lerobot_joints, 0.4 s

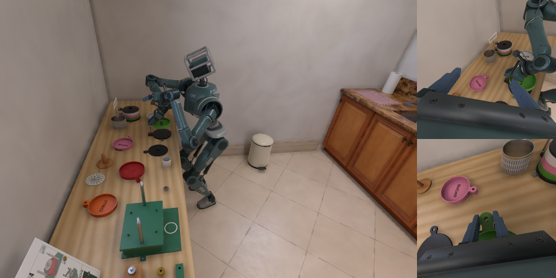R joints 101 16 -106 124 -126 97 123, 427 -45 913, 68 -15 -71, -22 -98 0, 29. L joints 62 41 -10 119 -86 92 -24, 423 154 1172, 44 -76 -48, -88 -24 -42, 110. Torso joints 320. Base. Camera 649 1483 1769, -36 -76 -55, -92 39 7
{"right_j1.pos": 100.8, "right_j2.pos": 15.7, "right_j3.pos": -105.9, "right_j4.pos": 124.4, "right_j5.pos": -126.5, "right_j6.pos": 97.3, "right_j7.pos": 122.8, "right_grip.pos": 27, "left_j1.pos": 62.4, "left_j2.pos": 41.4, "left_j3.pos": -9.7, "left_j4.pos": 119.2, "left_j5.pos": -86.2, "left_j6.pos": 91.6, "left_j7.pos": -23.8, "left_grip.pos": 100, "t1.pos": 320.1, "forward.pos": 0.0, "left.pos": 0.0, "turn_left.pos": 0.0}

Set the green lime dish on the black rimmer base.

{"right_j1.pos": 96.6, "right_j2.pos": 14.6, "right_j3.pos": -109.9, "right_j4.pos": 123.2, "right_j5.pos": -131.9, "right_j6.pos": 96.3, "right_j7.pos": 125.2, "right_grip.pos": 0, "left_j1.pos": 62.3, "left_j2.pos": 41.5, "left_j3.pos": -9.6, "left_j4.pos": 119.3, "left_j5.pos": -86.3, "left_j6.pos": 91.6, "left_j7.pos": -23.8, "left_grip.pos": 100, "t1.pos": 320.2, "forward.pos": 0.0, "left.pos": 0.0, "turn_left.pos": 0.0}
